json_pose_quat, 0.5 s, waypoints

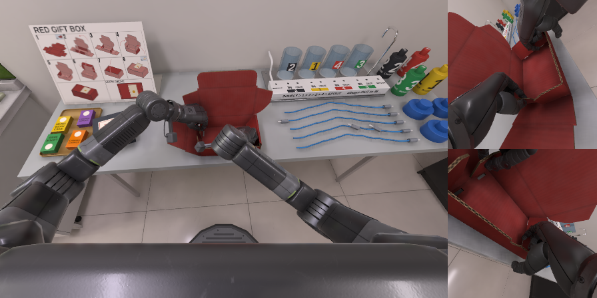R 411 -80 891, -4 -37 -93, 100 -9 -1, 37, tips 15 11 124, 16 84 125, 6 44 74, -10 40 66, -21 39 59. L 490 92 909, 20 -3 -98, -36 93 -10, 0, tips 12 -44 123, 17 -53 125, 6 -45 63, -10 -43 56, -22 -42 51. Base. Head 0 58. Camera 60 1 1455, 53 0 -85, 0 -100 0
{"right": {"position": [0.411, -0.080, 0.891], "rotation": [0.124, 0.724, 0.663, -0.143], "gripper": 0.037, "thumb": [0.015, 0.011, 0.124], "index": [0.016, 0.084, 0.125], "middle": [0.006, 0.044, 0.074], "ring": [-0.010, 0.040, 0.066], "little": [-0.021, 0.039, 0.059]}, "left": {"position": [0.490, 0.092, 0.909], "rotation": [0.096, -0.187, 0.977, -0.033], "gripper": 0.000, "thumb": [0.012, -0.044, 0.123], "index": [0.017, -0.053, 0.125], "middle": [0.006, -0.045, 0.063], "ring": [-0.010, -0.043, 0.056], "little": [-0.022, -0.042, 0.051]}, "base": [0.000, 0.000, 0.000], "head": [0.000, 1.013]}

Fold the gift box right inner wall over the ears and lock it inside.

{"right": {"position": [0.421, -0.065, 0.949], "rotation": [0.072, 0.552, 0.826, -0.086], "gripper": 0.039, "thumb": [0.015, 0.010, 0.124], "index": [0.015, 0.084, 0.125], "little": [-0.021, 0.039, 0.060]}, "left": {"position": [0.489, 0.093, 0.900], "rotation": [0.093, -0.186, 0.978, -0.028], "thumb": [0.024, -0.079, 0.103], "index": [0.024, -0.020, 0.105], "middle": [0.006, -0.044, 0.063], "little": [-0.021, -0.042, 0.051]}}
